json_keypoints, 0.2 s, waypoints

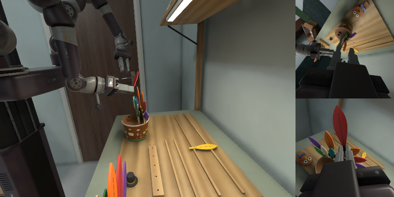R 413 -1 267, 84 44 -31, 54 -69 48, 8. L 373 219 339, 10 -53 -84, 83 51 -22, 24. Base. Camera 474 -621 413, 2 96 -30, 100 -5 -6
{"right": {"points": [312.2, -54.0, 303.9, 405.8, 8.9, 260.6, 420.7, -10.3, 273.9]}, "left": {"points": [361.1, 282.0, 440.6, 390.9, 229.9, 334.4, 354.4, 207.8, 344.1]}, "base": [0.0, 0.0, 0.000]}

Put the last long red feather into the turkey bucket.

{"right": {"points": [300.1, -17.5, 269.8, 390.0, 58.0, 243.3, 401.4, 45.7, 254.2]}, "left": {"points": [360.5, 283.2, 439.5, 390.2, 230.1, 333.8, 354.3, 207.4, 344.2]}, "base": [-0.1, 0.2, 0.000]}
